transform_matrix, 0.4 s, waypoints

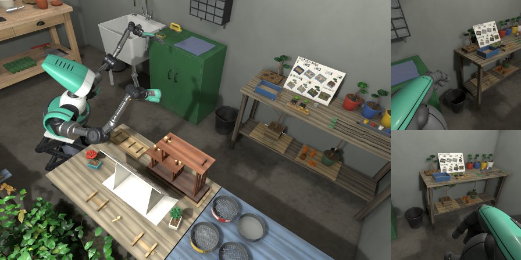R 647 -84 1190, -1 57 -82, 97 21 13, 13, tips 15 27 124, 15 66 126, 7 43 74, -10 40 66, -21 39 60. L 550 533 1200, 44 -34 -83, -75 -64 -14, 96, tips 15 31 112, 21 -124 112, 4 -124 114, -12 -125 109, -29 -121 88. Base. Camera 848 -1291 2112, 3 72 -69, 100 4 9
right matrix: -0.249 0.968 -0.013 0.647 0.794 0.212 0.570 -0.084 0.555 0.132 -0.821 1.190; gripper: 0.013; thumb: 0.015 0.027 0.124; index: 0.015 0.066 0.126; middle: 0.007 0.043 0.074; ring: -0.010 0.040 0.066; little: -0.021 0.039 0.060
left matrix: 0.492 -0.753 0.437 0.550 -0.687 -0.644 -0.336 0.533 0.534 -0.135 -0.834 1.200; gripper: 0.096; thumb: 0.015 0.031 0.112; index: 0.021 -0.124 0.112; middle: 0.004 -0.124 0.114; ring: -0.012 -0.125 0.109; little: -0.029 -0.121 0.088
base: 0.000 0.000 0.000

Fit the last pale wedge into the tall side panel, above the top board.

right matrix: -0.251 0.968 -0.009 0.630 0.791 0.210 0.574 -0.130 0.557 0.137 -0.819 1.186; gripper: 0.014; index: 0.015 0.067 0.126; little: -0.021 0.039 0.059
left matrix: 0.492 -0.753 0.437 0.550 -0.687 -0.644 -0.336 0.532 0.534 -0.135 -0.834 1.200; little: -0.030 -0.121 0.088
base: 0.000 0.000 0.001
